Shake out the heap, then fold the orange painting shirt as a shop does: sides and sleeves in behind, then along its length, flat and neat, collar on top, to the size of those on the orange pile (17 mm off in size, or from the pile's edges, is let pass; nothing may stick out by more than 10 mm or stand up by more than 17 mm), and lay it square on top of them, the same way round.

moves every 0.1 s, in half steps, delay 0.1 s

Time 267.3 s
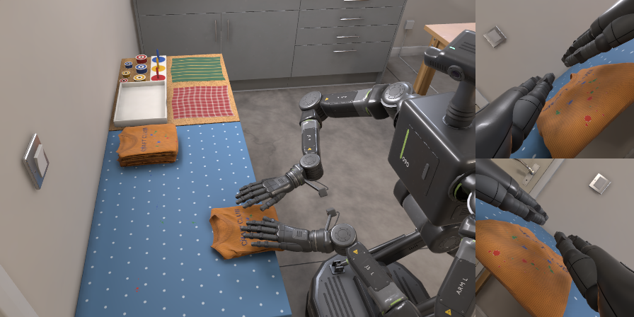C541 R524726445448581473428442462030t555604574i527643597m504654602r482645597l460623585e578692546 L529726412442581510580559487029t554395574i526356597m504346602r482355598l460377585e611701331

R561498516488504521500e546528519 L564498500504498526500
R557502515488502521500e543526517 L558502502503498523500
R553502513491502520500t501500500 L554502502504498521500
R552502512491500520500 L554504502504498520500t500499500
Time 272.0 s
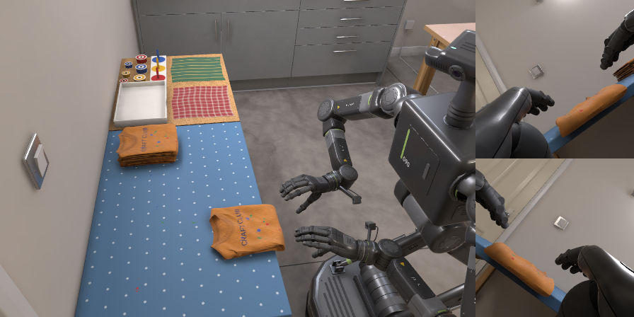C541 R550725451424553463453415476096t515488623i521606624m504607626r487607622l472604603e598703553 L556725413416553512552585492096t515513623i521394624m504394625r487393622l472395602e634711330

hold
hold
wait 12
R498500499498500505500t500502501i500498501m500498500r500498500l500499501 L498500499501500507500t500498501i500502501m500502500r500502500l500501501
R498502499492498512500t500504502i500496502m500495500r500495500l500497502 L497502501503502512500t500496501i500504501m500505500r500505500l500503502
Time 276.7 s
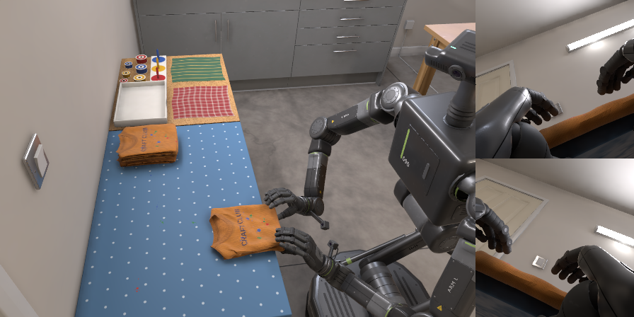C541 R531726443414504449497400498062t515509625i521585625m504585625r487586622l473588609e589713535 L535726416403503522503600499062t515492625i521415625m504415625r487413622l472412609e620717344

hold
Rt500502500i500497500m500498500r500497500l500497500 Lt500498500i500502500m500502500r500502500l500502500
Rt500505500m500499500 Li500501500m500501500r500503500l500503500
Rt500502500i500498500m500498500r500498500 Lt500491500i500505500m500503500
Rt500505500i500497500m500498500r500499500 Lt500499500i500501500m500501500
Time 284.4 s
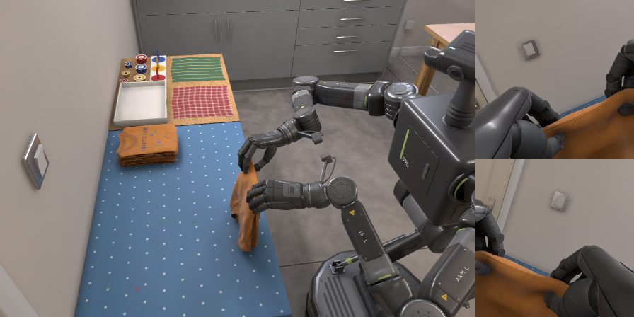C541 R511676440456578455418445486004t516540623i521559625m504560625r487556622l472557609e566672542 L515676413445578530583555512004t516460623i521442625m504441624r487445622l473444609e593681333

R484462497501500494500e486468487 L484462497501500494500
R486462498500500496500e489468491 L484462497
R487464499502500496500 L487462499502500496500
R489464500 L490464498
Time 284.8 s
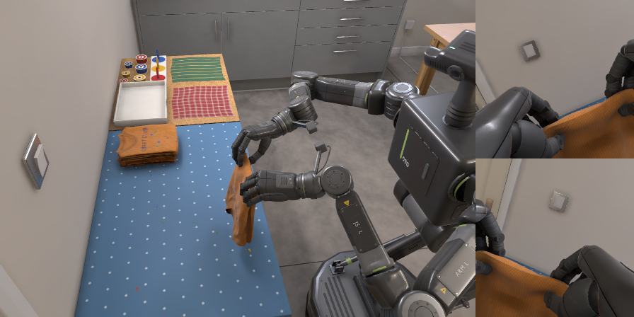C541 R507669439460580455415449485004t516540623i521559625m504560625r487556622l472557609e563666540 L511669413448580530585551512004t516460623i521442625m504441624r487445622l473444609e589675335

R494462499 L493464497
R496466498 L496466498500500500500
R498466499500500500500 L498464499
R498468499 L498466499
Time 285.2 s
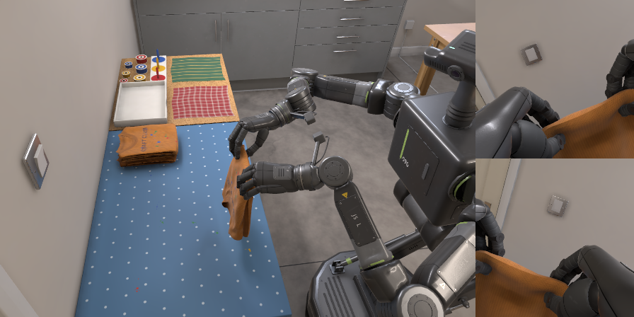C541 R506662439460580456415450485004t516540623i521559625m504560625r487556622l472557609e561662538 L509662412449580531586550512004t516460623i521442625m504441624r487445622l473444609e587671336

R498468499 L498468499
R500470500 L500470500
R500470500 L500472500e495478502
R501472498 L500474500
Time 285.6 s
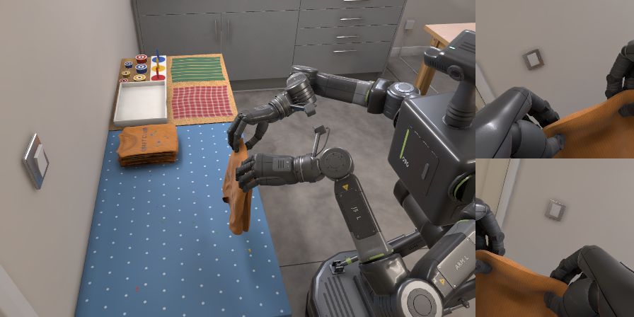C541 R505656439460580456415450485004t516540623i521559625m504560625r487556622l472557609e560659537 L509656412449580531586550512004t516460623i521442625m504441624r487445622l473444609e585667337

R503474499 L501474498
R503476499 L503476499
R502480501 L503480499
hold
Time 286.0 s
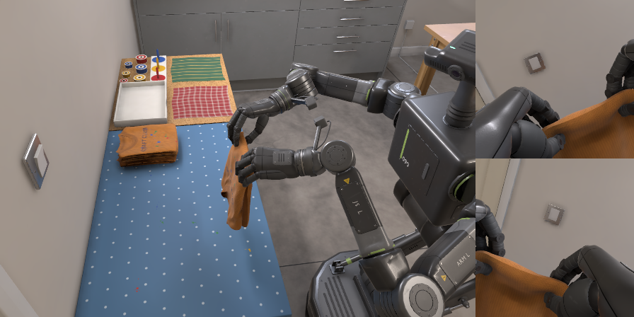C541 R505651439460580456415450485004t516540623i521559625m504560625r487556622l472557609e560656536 L508651412449580531586550512004t516460623i521442625m504441624r487445622l473444609e584664337

hold
hold
hold
hold
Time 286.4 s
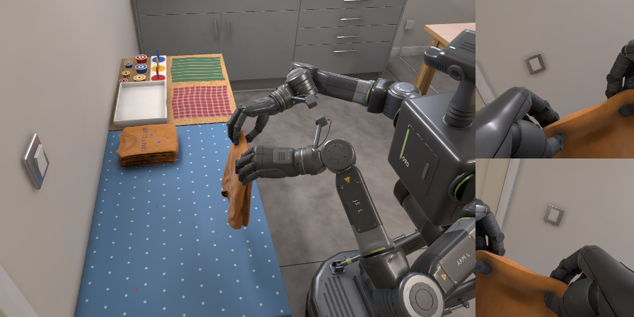C541 R505650439460580456415450485004t516540623i521559625m504560625r487556622l472557609e559655536 L508650412449580530586550512004t516460623i521442625m504441624r487445622l473444609e584663337

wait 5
B501497500
B504490500
B507481500
B511472500
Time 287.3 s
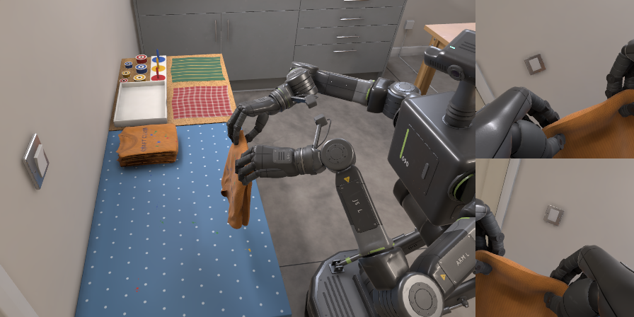C541 R504650440460580456415449485004t516540623i521559625m504560625r487556622l472557609e559655537 L508650413449580531586550512004t516460623i521442625m504441624r487445622l473444609e583663339

L500498511498500499500 B514465499
B516458499
L501498503 B518452499
B520446500
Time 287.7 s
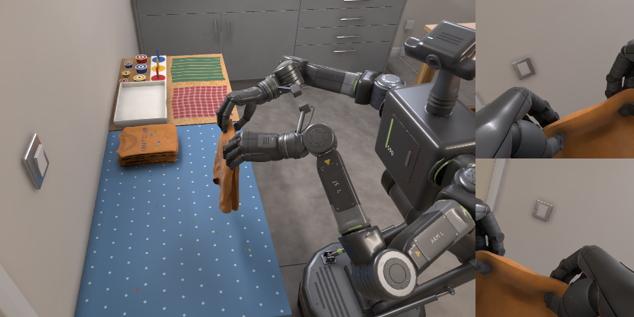C541 R496650454460580456415450485004t516540623i521559625m504560625r487556622l472557609e551655551 L500650427449580530586550512004t516460623i521442625m504441624r487445622l473444609e575663353

B522442499
B523439499
B525436499
B525435499
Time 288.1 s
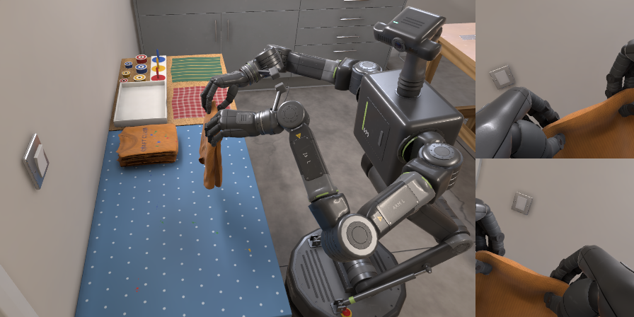C541 R483650477460580456415450485004t516540623i521559625m504560625r487556622l472557609e538655574 L487650450449580531586550512004t516460623i521442625m504441624r487445622l473444609e562663376

B525434499
B524436499
B524438499
B522442499
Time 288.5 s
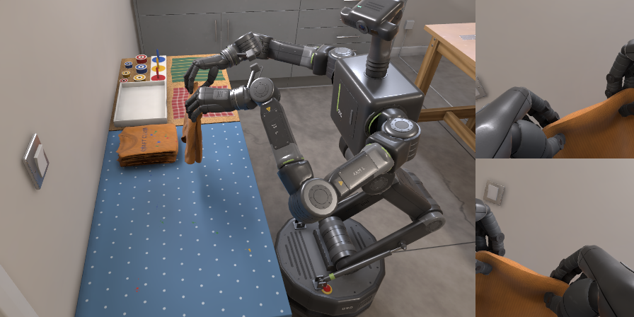C541 R468650504460580456415450486004t516540623i521559625m504560625r487556622l472557609e523655601 L471650477449581530586550511004t516460623i521442625m504441624r487445622l473444609e547663402

B520446500
B519452500
B516459499
B513465499
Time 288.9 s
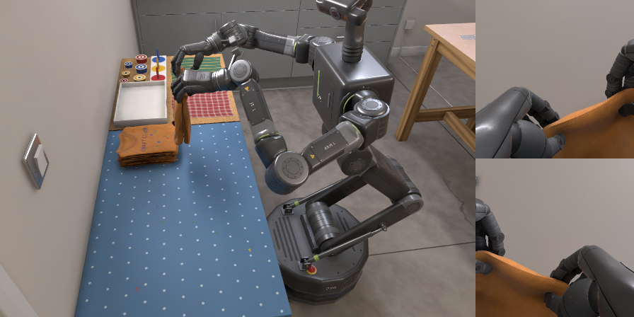C541 R455650527460580456415450486004t516540623i521559625m504560625r487556622l472557609e511655623 L459650500449581530586550511004t516460623i521442625m504441624r487445622l473444609e534663424

B510472500
B508481500
B504490500
hold
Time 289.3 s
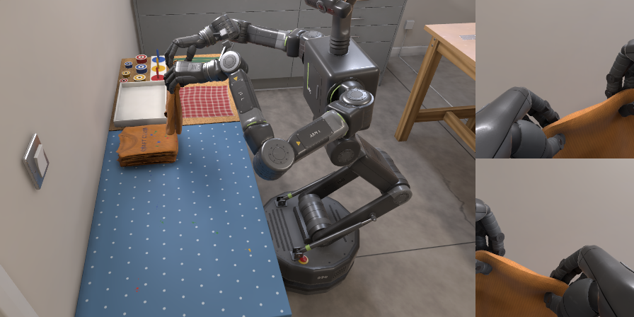C541 R449650539460580456415450486004t516540623i521559625m504560625r487556622l472557609e504655634 L452650512449581530586550511004t516460623i521442625m504441624r487445622l473444609e527663436

hold
hold
hold
hold
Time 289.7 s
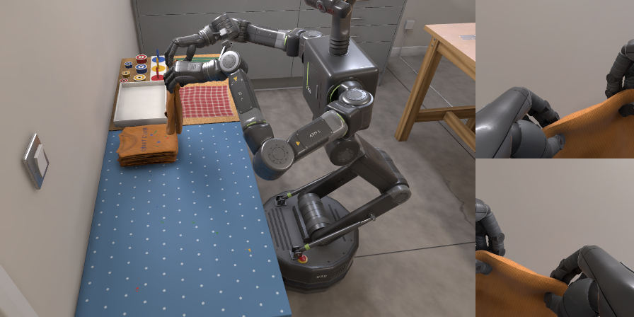C541 R449650538460580456415449486004t516540623i521559625m504560625r487556622l472557609e504655635 L452650511449580531586550511004t516460623i521442625m504441624r487445622l473444609e527663437

R502498501 L502498501
hold
hold
hold
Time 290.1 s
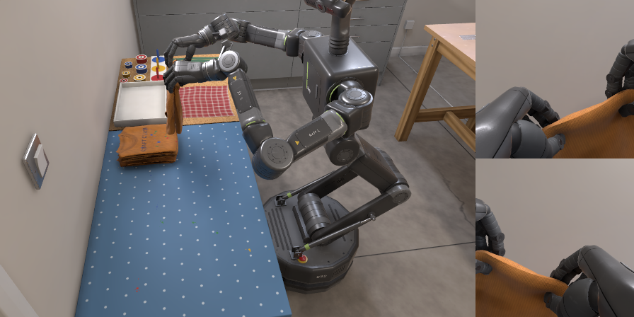C541 R449650539460580456415450486004t516540623i521559625m504560625r487556622l472557609e504655635 L452650512449580531586550511004t516460623i521442625m504441624r487445622l473444609e527663437

hold
hold
hold
hold
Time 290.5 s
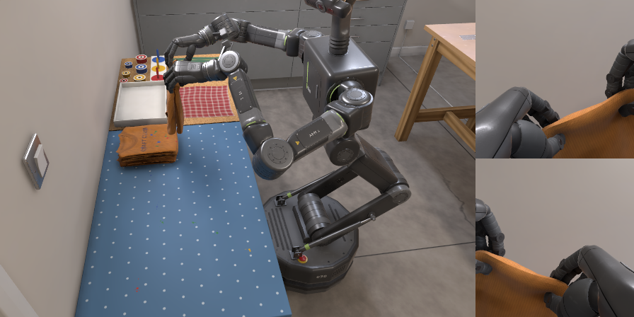C541 R449650539460580456415450486004t516540623i521559625m504560625r487556622l472557609e504655635 L452650512449580531586550511004t516460623i521442625m504441624r487445622l473444609e527663437

hold
hold
hold
hold
